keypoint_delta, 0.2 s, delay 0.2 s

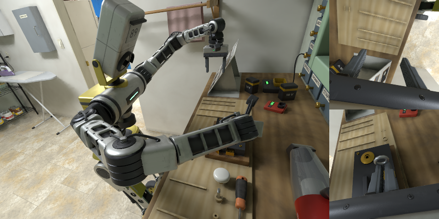R 226 409 496, 32 57 75, 92 1 -40, 5. L 223 319 856, 0 100 0, -92 0 40, 70. Base. Camera 539, -7 52 85, 99 14 0

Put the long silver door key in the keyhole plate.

R497503501509499497499499501 L500500500 B500500500
